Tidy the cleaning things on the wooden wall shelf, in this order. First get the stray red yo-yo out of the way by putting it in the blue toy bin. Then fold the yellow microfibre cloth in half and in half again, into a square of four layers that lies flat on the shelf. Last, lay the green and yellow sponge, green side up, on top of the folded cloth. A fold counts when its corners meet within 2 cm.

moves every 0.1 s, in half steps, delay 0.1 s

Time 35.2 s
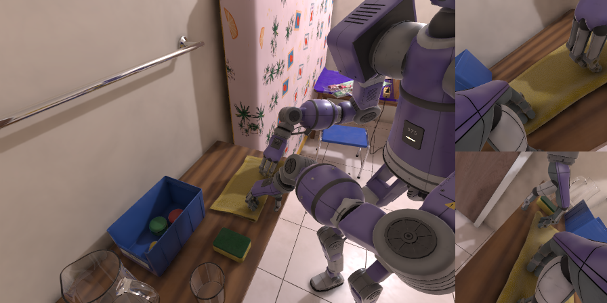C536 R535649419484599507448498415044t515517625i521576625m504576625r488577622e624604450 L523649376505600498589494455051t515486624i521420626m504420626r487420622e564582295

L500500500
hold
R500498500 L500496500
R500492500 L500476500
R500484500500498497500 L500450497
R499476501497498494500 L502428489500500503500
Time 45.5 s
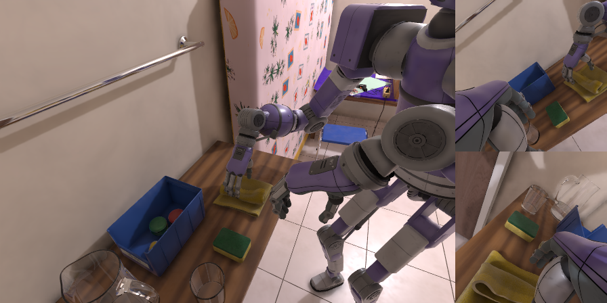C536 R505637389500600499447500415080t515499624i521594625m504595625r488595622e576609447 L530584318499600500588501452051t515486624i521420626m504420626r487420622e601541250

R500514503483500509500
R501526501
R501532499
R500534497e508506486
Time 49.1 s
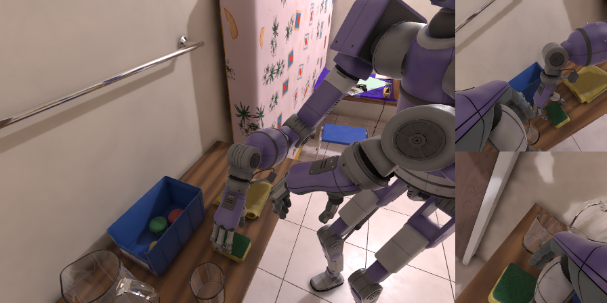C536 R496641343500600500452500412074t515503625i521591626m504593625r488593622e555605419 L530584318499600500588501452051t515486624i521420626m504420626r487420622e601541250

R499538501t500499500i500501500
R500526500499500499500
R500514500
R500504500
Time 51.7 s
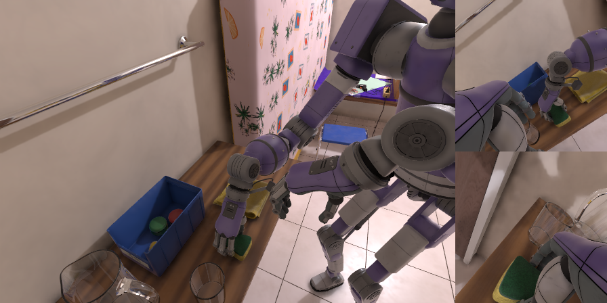C536 R496649343500600500452500412047t516514625i521576625m504576625r487573622e556606419 L530584318499600500588501452051t515486624i521420626m504420626r487420622e601541250

R500440508t499504499
R504424520
R510428542
R517448570t499505500i500499500
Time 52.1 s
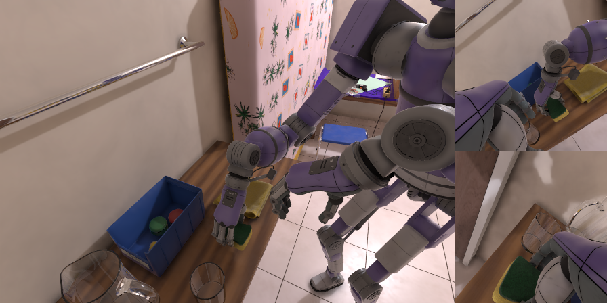C536 R496636345500600499452500412049t516512625i521576626m504576625r487572622e554605421 L530584318499600500588501452051t515486624i521420626m504420626r487420622e601541250

R522470591
R522488600501498499500
R523500598
R523502601
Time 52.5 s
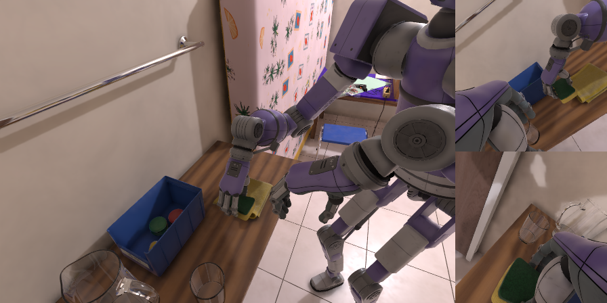C536 R501629364500600500452500412050t515511625i521577626m504576625r487572622e558604437 L530584318499600500588501452051t515486624i521420626m504420626r487420622e601541250

R522510600e548490578
R520524593
R517542573501500501500t500505500
R512558549
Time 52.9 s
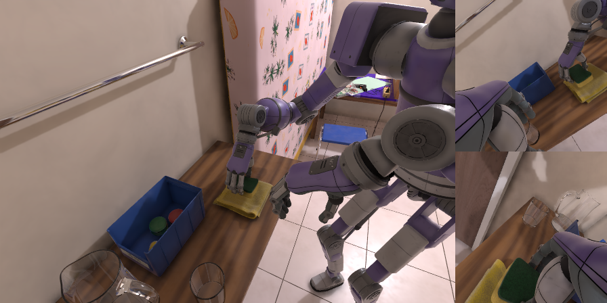C536 R506631385500600500453500412050t515511625i521577626m504576625r487572622e568602454 L530584318499600500588501452051t515486624i521420626m504420626r487420622e601541250

R505560524
R500550508501500499500
R500530500
R500514500
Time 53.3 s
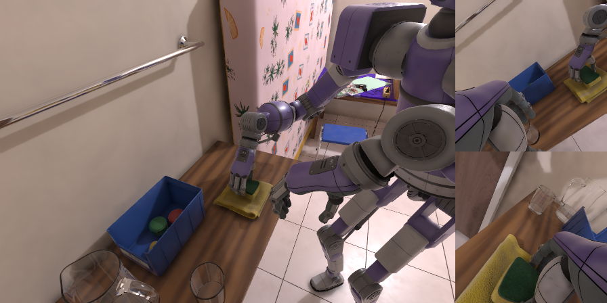C536 R507643392500600500453500412050t516511625i521577626m504576625r487572622e575602458 L530584318499600500588501452051t515486624i521420626m504420626r487420622e601541250

hold
hold
hold
Rt499501500i500503500m500504500r500504500
R500500500t499494500i500511500m500512500r500514500
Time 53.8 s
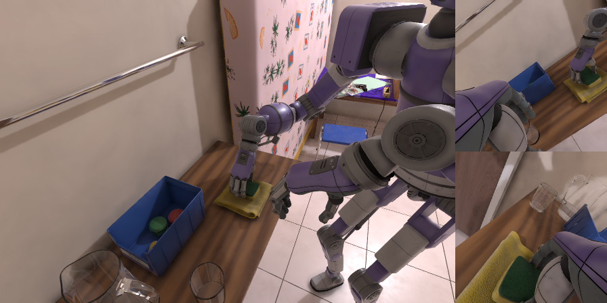C536 R507644392500600501453500412051t516511625i521577626m504576625r487572622e575602458 L530584318499600500588501452051t515486624i521420626m504420626r487420622e601541250

Rt499489500i500516500m500517500r501517500
Rt499490499i500514499m500514500r500518499
Rt500492499r500511499
Rt500497500
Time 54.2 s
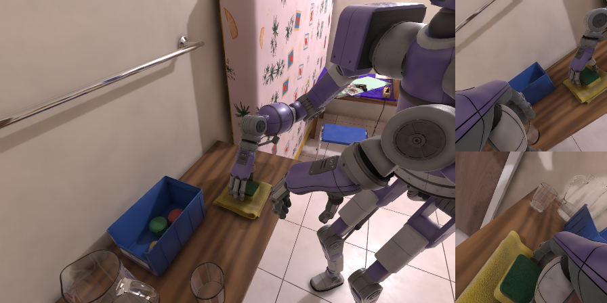C536 R507645392500600501453501412077t515501625i521593625m504593625r488592622e575602458 L530585318499600500588501452051t515486624i521420626m504420626r487420622e601541250

hold
R500496500t500501500
R500478500i500499501
R500456500
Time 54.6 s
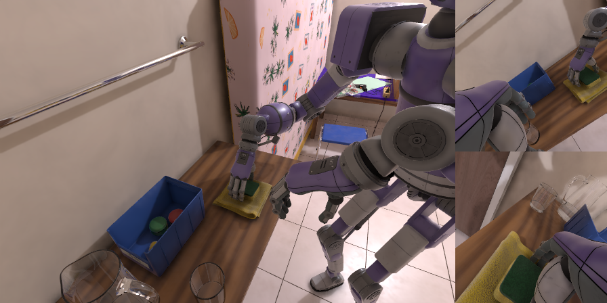C536 R507644392500600501453501412080t515499625i521595625m504594625r487595621e575602458 L530584318499600500588501452051t515486624i521420626m504420626r487420622e601541250

R504436504
R509422508
R517416514e489480520
R525412520e494478527
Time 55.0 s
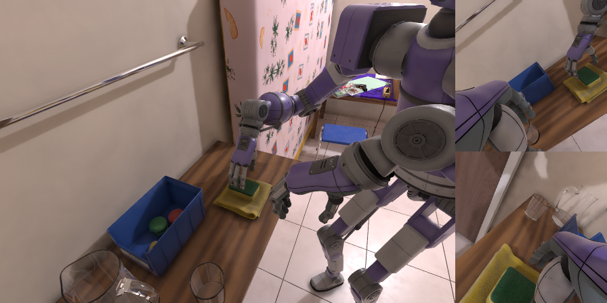C536 R509629393500600501453500412080t515499624i521594626m504594625r487595621e572599461 L530584318499600500588501452051t515486624i521420626m504420626r487420622e601541250

R531418526e497474533
R532428527
R528444523
R522458518
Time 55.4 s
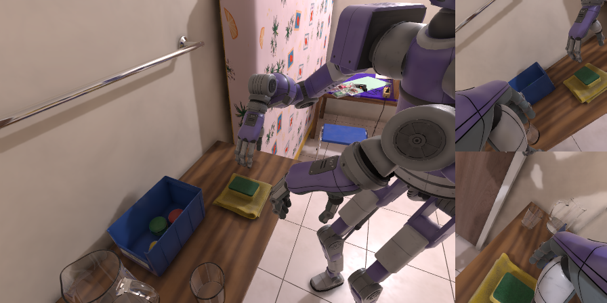C536 R515611399499600500453500412080t515499624i521594626m504594625r487595621e572594468 L530584318499600500588501452051t515486624i521420626m504420626r487420622e601541250

R513476509
hold
hold
hold
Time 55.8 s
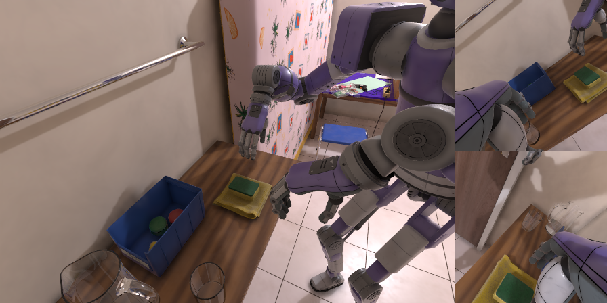C536 R518607400500600500453500412080t515499624i521594626m504594625r487595621e572591471 L530584318499600500588501452051t515486624i521420626m504420626r487420622e601541250

hold
hold
hold
hold
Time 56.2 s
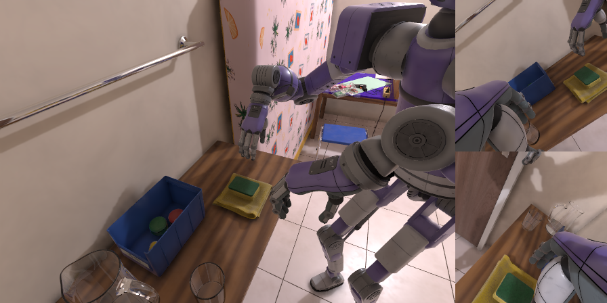C536 R518607400500600501453500412080t515499624i521594626m504594625r487595621e572591471 L530584318499600500588501452051t515486624i521420626m504420626r487420622e601541250

hold
hold
hold
hold
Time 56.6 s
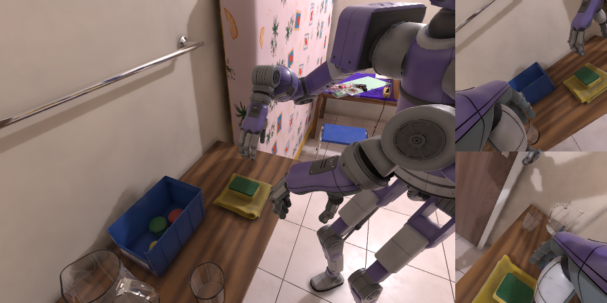C536 R518607400500600501453500412080t515499624i521594626m504594625r487595621e572591471 L530584318499600500588501452051t515486624i521420626m504420626r487420622e601541250

done
